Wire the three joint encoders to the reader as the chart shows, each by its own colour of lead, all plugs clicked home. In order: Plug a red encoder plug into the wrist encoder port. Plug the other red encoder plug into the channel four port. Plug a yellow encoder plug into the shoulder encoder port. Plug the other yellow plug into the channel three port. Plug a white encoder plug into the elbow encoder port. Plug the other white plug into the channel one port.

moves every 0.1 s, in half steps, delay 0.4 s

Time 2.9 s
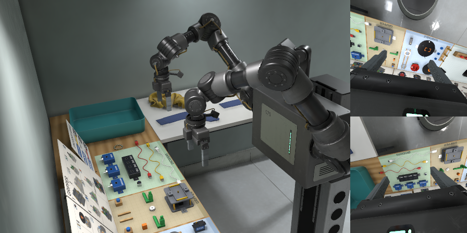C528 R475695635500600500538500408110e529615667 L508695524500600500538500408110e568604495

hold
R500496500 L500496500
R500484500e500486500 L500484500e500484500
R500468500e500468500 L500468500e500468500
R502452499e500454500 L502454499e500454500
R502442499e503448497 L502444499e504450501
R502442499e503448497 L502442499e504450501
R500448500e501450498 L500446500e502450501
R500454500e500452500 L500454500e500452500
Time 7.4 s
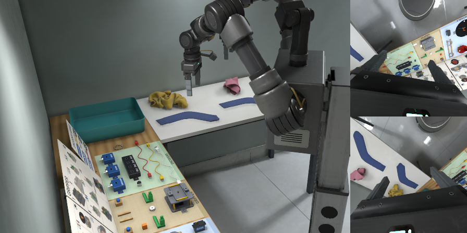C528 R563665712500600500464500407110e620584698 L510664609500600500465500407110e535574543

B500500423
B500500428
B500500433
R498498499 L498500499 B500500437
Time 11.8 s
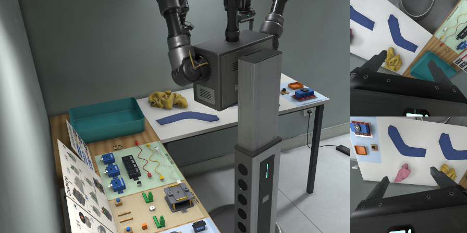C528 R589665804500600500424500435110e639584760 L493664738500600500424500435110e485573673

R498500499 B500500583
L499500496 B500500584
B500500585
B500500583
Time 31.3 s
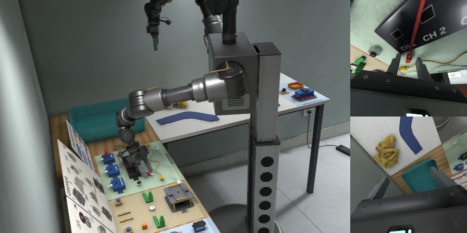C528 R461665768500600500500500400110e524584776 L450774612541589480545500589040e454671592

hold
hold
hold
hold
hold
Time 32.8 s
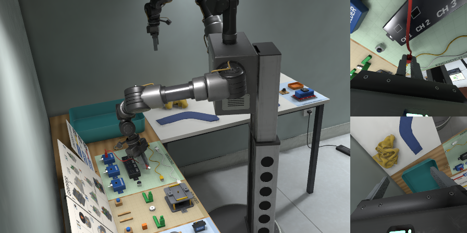C528 R461665768500600500500500400110e524584776 L447764614530595487552495585012e452661582

L470472526528516525500
L471474528530516524500
L470480526530516524500
L472486525528516525500
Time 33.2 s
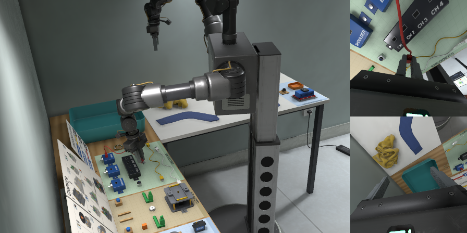C528 R461665768500600500500500400110e524584776 L441758619514599503562489578012e452655571

L472490525529516527500
L472494525529516527500
L472498525529516527500
L474500525528516525500
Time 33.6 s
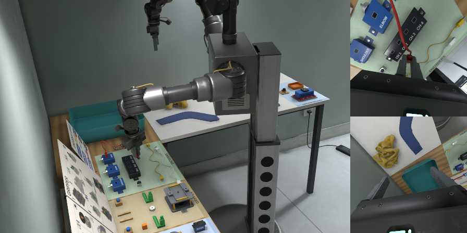C528 R461665768500600500500500400110e524584776 L436753624499598521572486568012e454653561

L474500525528518525500
L474498525531518526500e521538460
L474496525531516526500
L475498522531516526500
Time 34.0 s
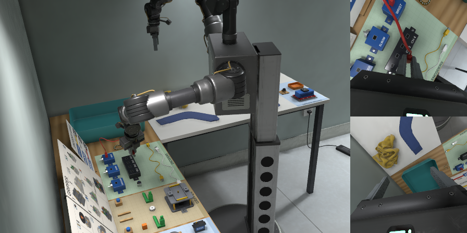C528 R461665768500600500500500400110e524584776 L430752629486591539581488558012e457657551

L476498524528516525500
L478502523526514524500
L478506523523512522500
L484518522520510517500
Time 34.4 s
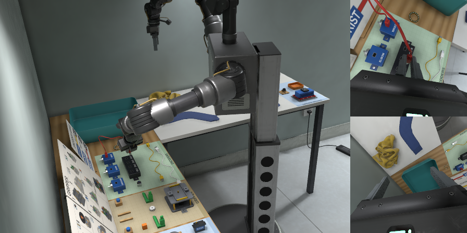C528 R461665768500600500500500400110e524584777 L425752633477579558588492546012e460664544

L485526521514508512500
L491538519
L493542517
L497530511
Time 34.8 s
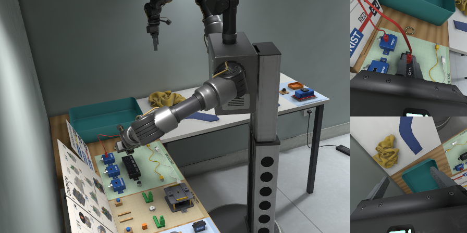C528 R461665768500600500500500400110e524584777 L421753638473564572593499537012e464672541

L497514505500500500500
hold
hold
hold
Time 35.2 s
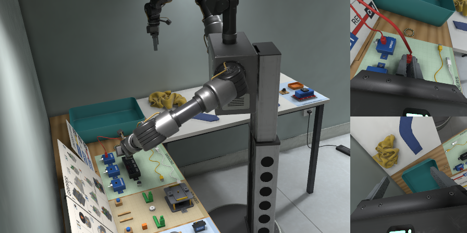C528 R461665768500600500500500400110e524584777 L419760641472560575594500534012e465680544

L502506501
L502512501501500502500
L504514501
L502512499
L500510500
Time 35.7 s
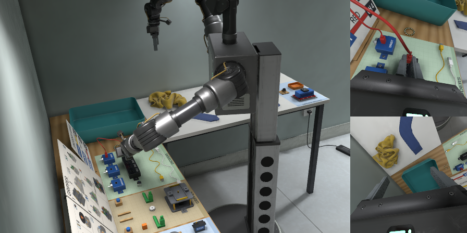C528 R461665768500600500500500400110e524584777 L419760642472560575594500534012e465682545

L500508500
L500508500
L500508500
hold
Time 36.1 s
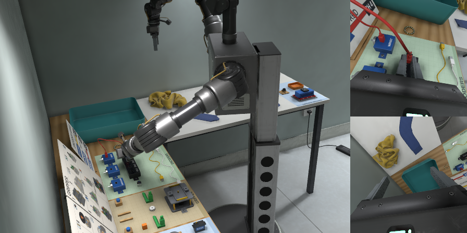C528 R461665768500600500500500400110e524584777 L420763642472559576594501534012e465684546

L502504499
hold
hold
L502508499
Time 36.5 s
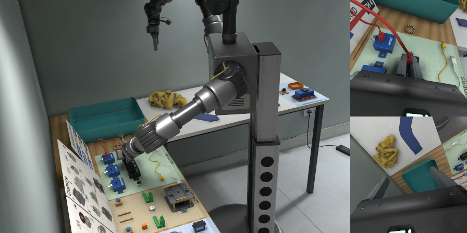C528 R461665768500600500500500400110e524584777 L419764642472559576594501534012e465685546

L502516499498500499500
L502520499
L501522502
L501524502495500497500
L501528502
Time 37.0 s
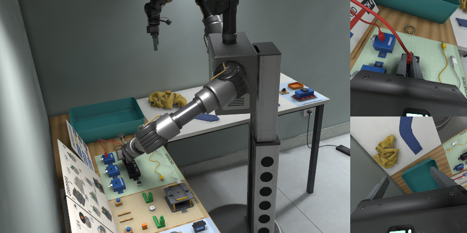C528 R462665768500600500500500400110e524584777 L419765642472559576594501534012e465685547

hold
hold
hold
L502512499498500499500
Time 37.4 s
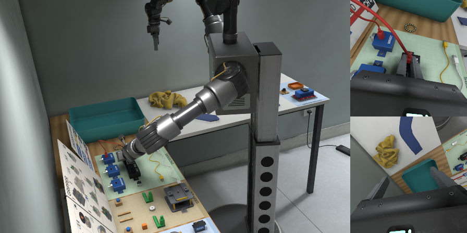C528 R462664768500600500500500400110e524584777 L419767642471559575594502534012e466686548

L501504498499500498500
L501500498
L502498499
L502496499500500500500
hold
L501496498
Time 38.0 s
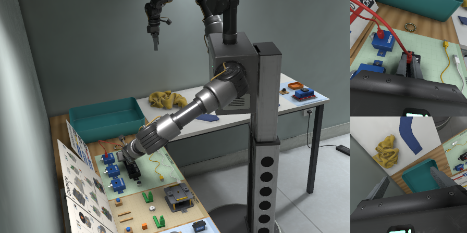C528 R462665768500600500500500400110e524584777 L419767642471559575594501534012e466687548

hold
hold
L502496499500500500518
hold
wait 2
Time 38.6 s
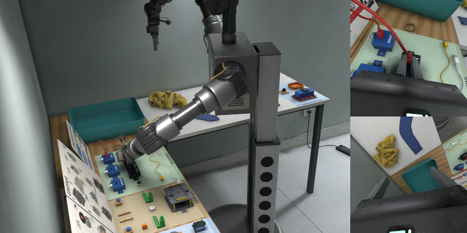C528 R461665768500600500500500400110e524584777 L419767642472559575594501535012e466686547

L502492493
L507478481495500497500
L508464472488500495500
L510456472481502491500e481428485
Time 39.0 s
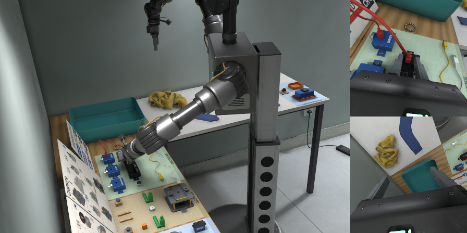C528 R461665768500600500500500400110e524584777 L420766642472559575594501535030e466686547

L511456474472502490500
L511456476465500488500
L516462476460500485510
L524466474457500484500
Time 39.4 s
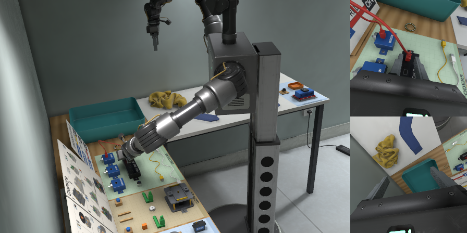C528 R461665768500600500500500400110e524584777 L420763639472562573594501535030e465682544

L531474472457502484500
L541482469458502486500
L549488468458502486500
L553492467456502486500
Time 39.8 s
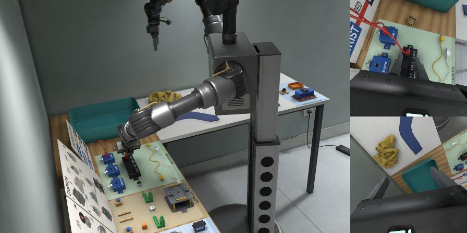C528 R461665768500600500500500400110e524584777 L423755634478577559594501534036e460666545

L552496465456502486500
L554502465456502484500e483460574
L554506465457502484500e485466582
L554512465456502484500e487480588
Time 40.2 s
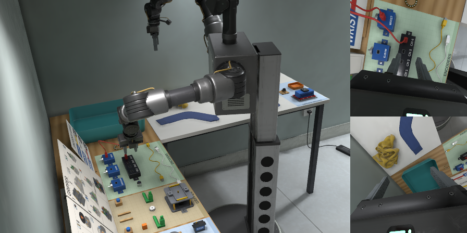C528 R461665768500600500500500400110e524584777 L430751629486592537594501533040e456653553

L554514465456502486500
L556518464458502486500
L554518465458502486500
L554520465458502486500
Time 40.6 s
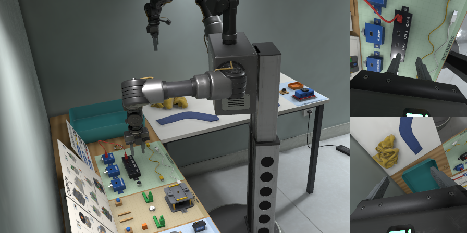C528 R461665768500600500500500400110e524584776 L440751622495599510595501532040e453646566

L555524467456502486500
L555530467458502486500
L555538467458502486500
L554544465458502486500
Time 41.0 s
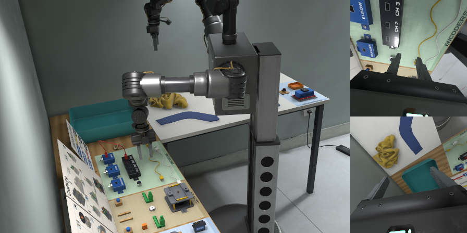C528 R461665768500600500500500400110e524584776 L450754615504599483595501530040e451645580

L542538473465502490500
L525522486
L507506496493500498500
hold
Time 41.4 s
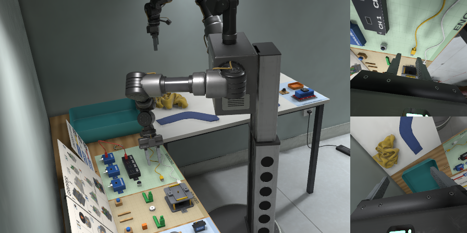C528 R461665768500600500500500400110e524584776 L460759609512589457596500529040e452653596

hold
L502522491
L502542487502502499500
L504550484
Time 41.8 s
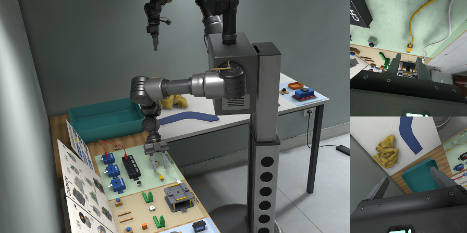C528 R461665768500600500500500400110e524584776 L465764605516581444596500528040e455661605

L501542489
L501528496
L500518500
hold
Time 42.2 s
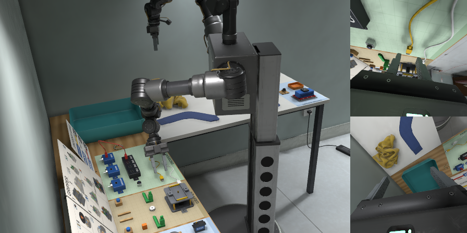C528 R461665768500600500500500400110e524584776 L466768604517581444596500528040e455664605

hold
hold
L502500499500500500460
hold
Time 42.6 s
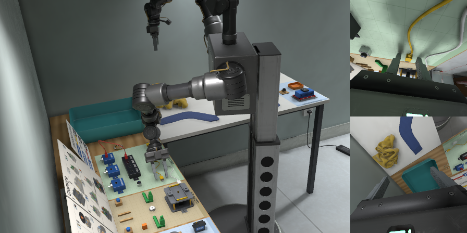C528 R461665768500600500500500400110e524584776 L466774603516581444596499527040e456669605

hold
hold
hold
hold
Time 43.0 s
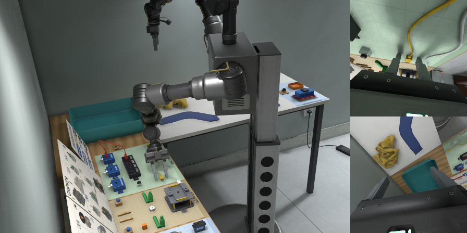C528 R461665768500600500500500400110e524584776 L466774603516581444596499527035e456670605

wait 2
L496474499502494508500
L489450499507488517500
L483440499511482524500
L478450496514478525500
L472464496514476527500e488450447
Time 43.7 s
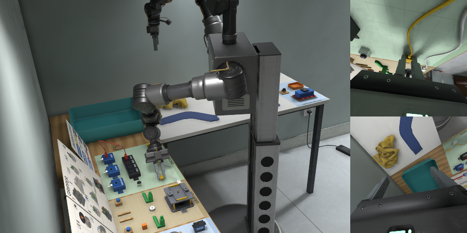C528 R461665768500600500500500400110e524584776 L466774603516581444596499527015e456670605

L467472493515474529500e491458448
L465478494516474531500e493466450
L463476495516474533500e494468452
L463478495516474531500
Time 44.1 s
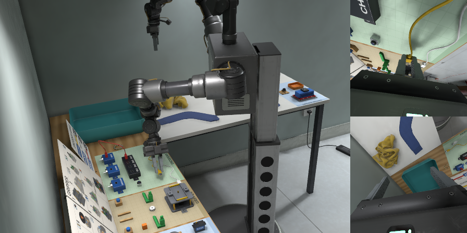C528 R461665768500600500500500400110e524584776 L463765603511586450592510537015e453660597

L463474495516474531500
L462476493516474531500
L463476495516476533500
L463478495516474533500
